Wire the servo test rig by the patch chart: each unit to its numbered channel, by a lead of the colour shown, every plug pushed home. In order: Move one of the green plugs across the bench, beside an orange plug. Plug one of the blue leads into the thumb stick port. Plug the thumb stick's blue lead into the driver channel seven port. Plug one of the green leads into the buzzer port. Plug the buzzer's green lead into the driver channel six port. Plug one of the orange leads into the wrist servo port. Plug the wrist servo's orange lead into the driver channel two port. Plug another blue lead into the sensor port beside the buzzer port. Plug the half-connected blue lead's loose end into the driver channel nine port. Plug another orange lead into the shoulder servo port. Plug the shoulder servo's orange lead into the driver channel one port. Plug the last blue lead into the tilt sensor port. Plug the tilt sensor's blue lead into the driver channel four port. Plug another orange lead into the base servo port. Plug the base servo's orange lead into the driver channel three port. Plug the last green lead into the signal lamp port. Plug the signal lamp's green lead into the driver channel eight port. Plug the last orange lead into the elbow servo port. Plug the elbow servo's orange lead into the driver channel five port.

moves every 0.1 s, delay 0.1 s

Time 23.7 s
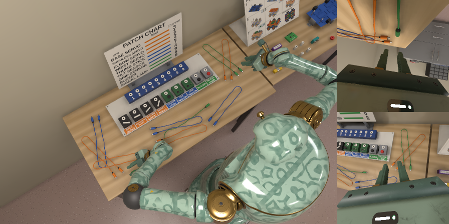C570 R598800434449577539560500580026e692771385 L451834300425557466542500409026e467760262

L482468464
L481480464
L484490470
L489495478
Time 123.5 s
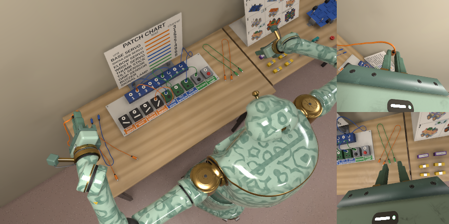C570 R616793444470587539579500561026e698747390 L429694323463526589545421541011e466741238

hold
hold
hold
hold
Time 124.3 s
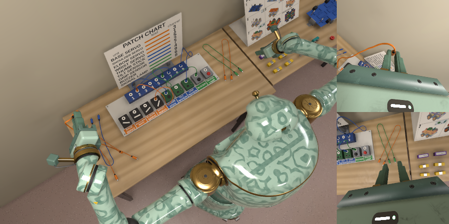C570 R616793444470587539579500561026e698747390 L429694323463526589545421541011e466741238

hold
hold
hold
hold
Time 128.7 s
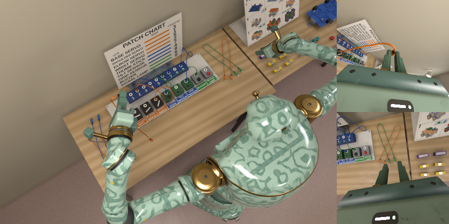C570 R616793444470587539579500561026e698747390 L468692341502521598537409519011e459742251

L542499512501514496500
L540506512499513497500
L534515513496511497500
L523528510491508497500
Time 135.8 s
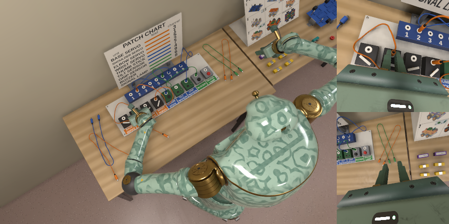C570 R616793444470587539579500561026e698747390 L455842382464575556584500555012e464787282

L501499499
hold
L503495496
L507485491
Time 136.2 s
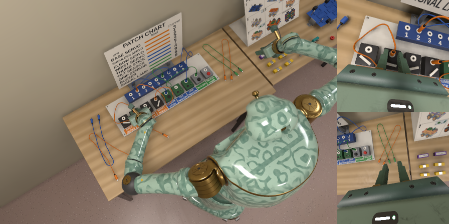C570 R616793444470587539579500561026e698747390 L455841382463575556584500555026e463787281

L514475483498500498500
L524469475494498493500
L531472472488496486500e490479497
L535481473482494477500
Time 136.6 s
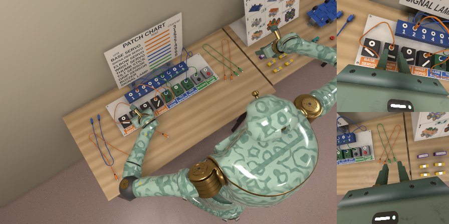C570 R616793444470587539579500561026e698747390 L463831374468580551583497556026e460780277

L535491475477492471500
L535498477474492468500
L534503479473493468500
L533508481472494469500
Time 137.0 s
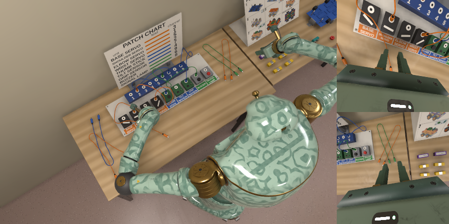C570 R616793444470587539579500561026e698747390 L478828364502598519572486568026e458775285

L531512483471494470500
L528516485470494471500
L523518487471494473500
L518520489475494477500
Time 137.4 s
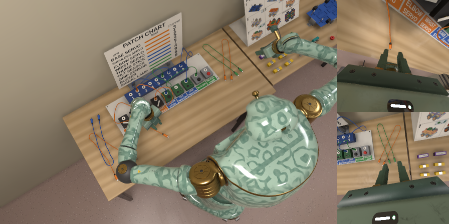C570 R616793444470587539579500561026e698747390 L490834357543588480560489580026e461777298

L512519493480495483500
L507515496485496488500
L503509498490497493500
hold
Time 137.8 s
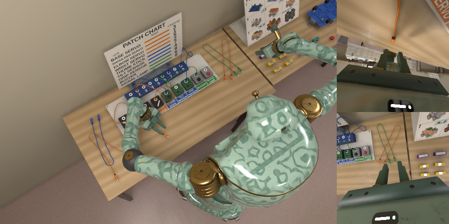C570 R616793444470587539579500561026e698747390 L494841354564567462552499585026e466781307

hold
hold
hold
hold
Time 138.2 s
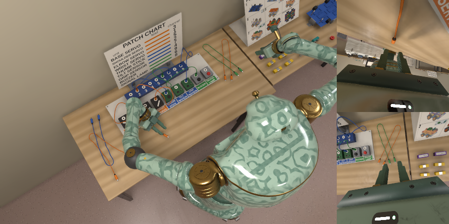C570 R616793444470587539579500561026e698747390 L494841354564566461551500586026e466781307

hold
L501500499
hold
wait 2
L503507497500499499500
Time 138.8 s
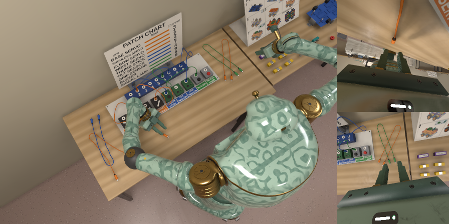C570 R616793444470587539579500561026e698747390 L495841354564566461551500586026e466781307

L505515494499498499500
L506520494
L504521496
L503518497
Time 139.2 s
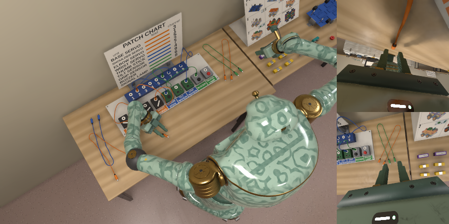C570 R616793444470587539579500561026e698747390 L497849352566565462550500587026e468786306

L502513498
L501506498
hold
hold
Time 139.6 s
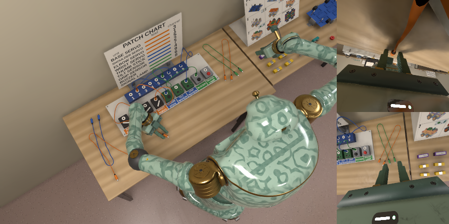C570 R616793444470587539579500561026e698747390 L497852351566565462550500587026e469787307

L501503499500500500500
hold
hold
L501502499500500500474
L501501499
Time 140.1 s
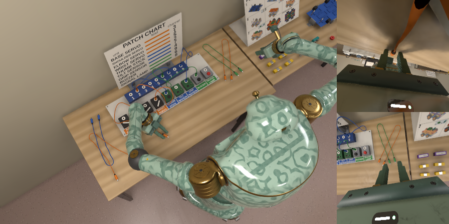C570 R616793444470587539579500561026e698747390 L497852351566565462550500587026e469787307

L501500499
hold
hold
hold
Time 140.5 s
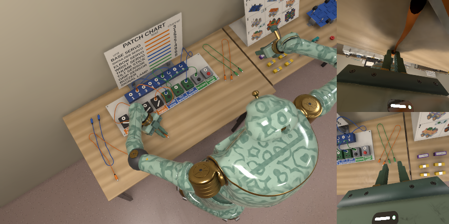C570 R616793444470587539579500561026e698747390 L497852351566565462550500587010e469787307

L499488499502500502500
L498475501505500503500
L494463506511501505500
L490456512517503508500e484480480
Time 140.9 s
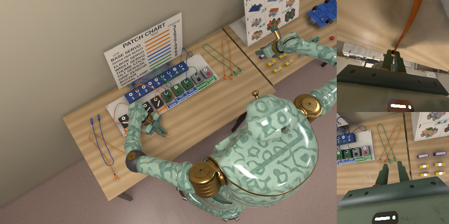C570 R616793444470587539579500561026e698747390 L496845352564569466550497586010e464782301

L483454519521503511500
L478457525523503513500
L475460531524502514500
L472463535524501516500
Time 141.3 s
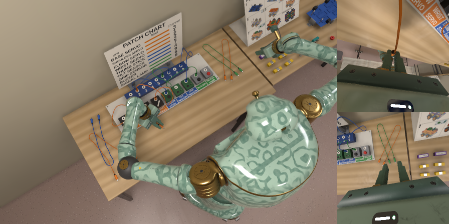C570 R616793444470587539579500561026e698747390 L489826361549587488556479580011e459774295

L469466538524500517500
L468470540523499518500
L466474543522499520500
L464478545522498521500
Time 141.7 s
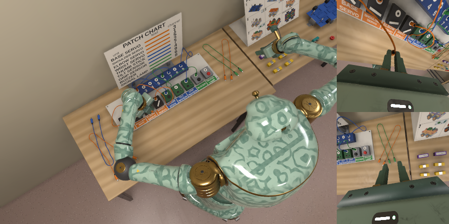C570 R616793444470587539579500561026e698747390 L476812377525595520563468571011e458770296

L462483546520498521500
L461489546519498523500
L460502544516498524500
L463516539512499524500
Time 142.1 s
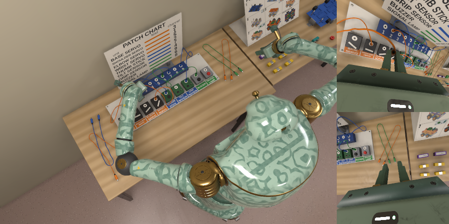C570 R616793444470587539579500561026e698747390 L459806397495589546571471564011e460773302

L472534529507502524500
L484547517502505523500
L493551507500506519500
L498547502499506514500
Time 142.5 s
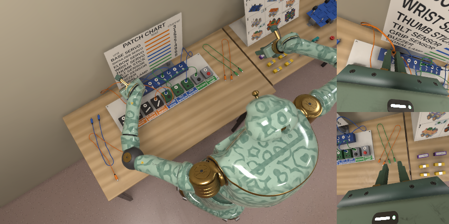C570 R616793444470587539579500561026e698747390 L449821408470579554581491558011e466782306

L501539499499504508500
L501529498500502503500
L501517498
hold
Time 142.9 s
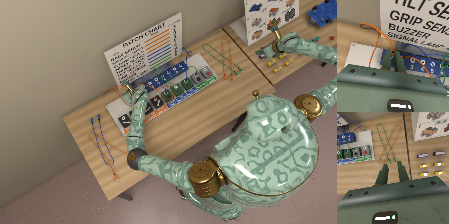C570 R616793444470587539579500561026e698747390 L448835408465576555584499554011e469787306

hold
hold
hold
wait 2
L501503499500500501500
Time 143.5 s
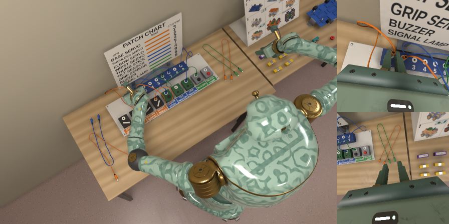C570 R616793444470587539579500561026e698747390 L449836408465576555584499554011e469787306

L501507499500500502500
L501509499
L500509500
L500509500
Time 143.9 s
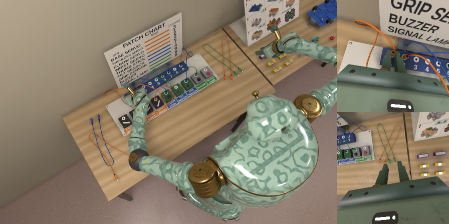C570 R616793444470587539579500561026e698747390 L449839408464575555584501554011e470789306

L500509499
L500511499
L500513499
L500512499
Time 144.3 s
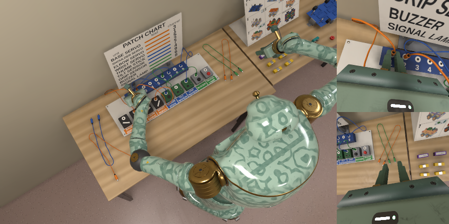C570 R617793443470587539579500561026e698747390 L449841408463574556584501554011e471790306

hold
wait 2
L500503499
L500499499
hold
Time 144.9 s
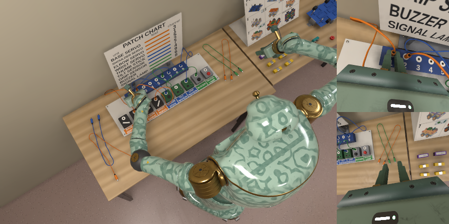C570 R616794444470587539579500561026e698747390 L449842408463575556584501554011e471790306

hold
hold
hold
hold
hold
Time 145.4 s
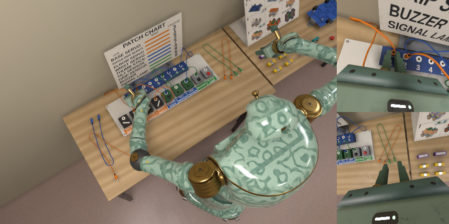C570 R616793444470587539579500561026e698747390 L449842408464575555584501554011e471790306

L500498499
hold
hold
L500498499500500500515
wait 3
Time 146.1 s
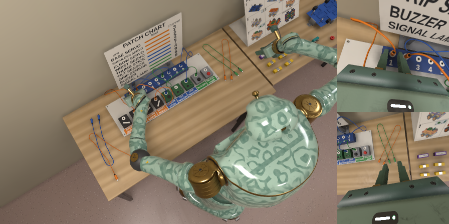C570 R616793444470587539579500561026e698747390 L449842408464575555584501554026e471790306

L501494496
L503483489
L497474479502497498500
L487470470505491494500
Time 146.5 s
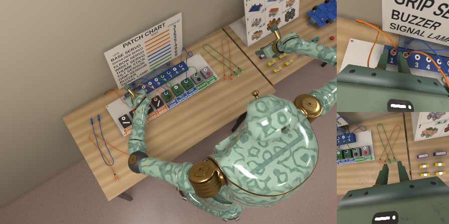C570 R616793444470587539579500561026e698747390 L449835403464575555583499556026e467788301

L478474466508484488500
L472482468512476481500
L470489473514472477500e493493474
L471494478515470475500e495494479
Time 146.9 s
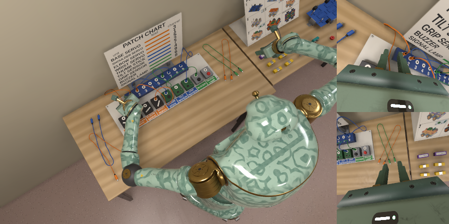C570 R616793444470587539579500561026e698747390 L438827390465575556558470576026e463785288

L472498481516470474500
L472500482516470474500
L473501482516470475500
L474502483516470475500
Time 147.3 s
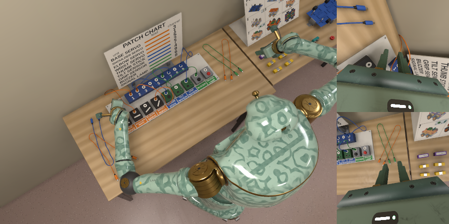C570 R616793444470587539579500561026e698747390 L426827383468575559503439579026e462784281

L474503484517470475500
L475504485517471475500
L475506486517471474500
L475507486518471474500
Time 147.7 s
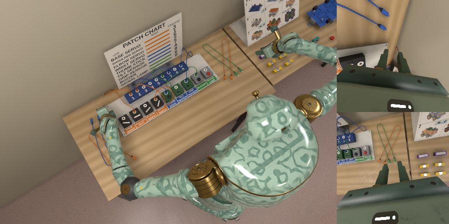C570 R616793444470587539579500561026e698747390 L415829376470571563448432552026e463786277

L476508487518471475500
L478509488518471475500
L479511490519471475500
L479513491519471475500
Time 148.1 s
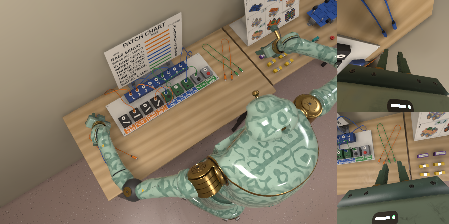C570 R616793444470587539579500561026e698747390 L405833371468565569412453504026e465790276

L482515492519472476500
L486515495518474478500
L491514498515479481500e505508506
L495511500511484485500
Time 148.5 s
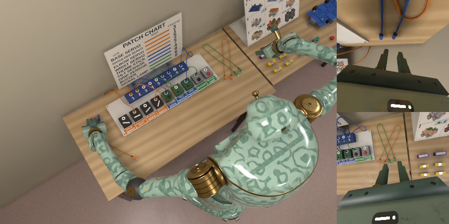C570 R616793444470587539579500561026e698747390 L399839369463559572408489461026e468794278

L498506500507489491500
hold
L500500500
hold
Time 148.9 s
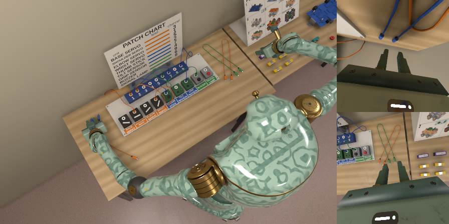C570 R616793444470587539579500561026e698747390 L398841369461557572412500452026e469795279

hold
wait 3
L498507503500500499500
L497515506
L497521507501499500500
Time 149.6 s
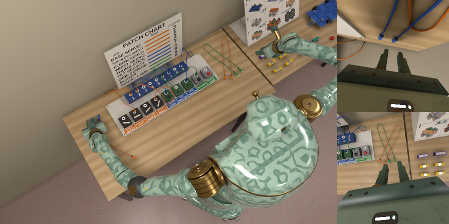C570 R616793444470587539579500561026e698747390 L398843370461558572412500452026e470796283

L497522505
L498518503
L499512502
L500506502
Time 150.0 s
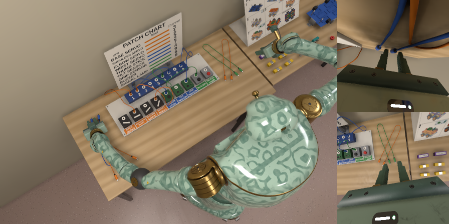C570 R616793444470587539579500561026e698747390 L397851372460557572413501452026e472798288

L500501500
hold
hold
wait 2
L500501501
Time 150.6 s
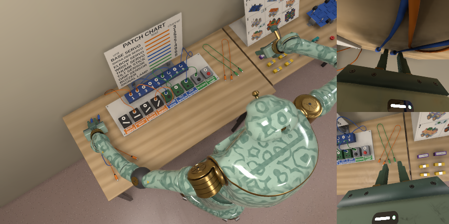C570 R616793444470587539579500561026e698747390 L397851372460557572413500451026e472798289

L500502501
hold
hold
L500501501500500500474
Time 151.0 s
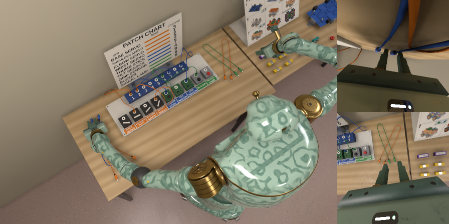C570 R616793444470587539579500561026e698747390 L397851372460557572413500451026e472798289

L500500501
hold
hold
hold
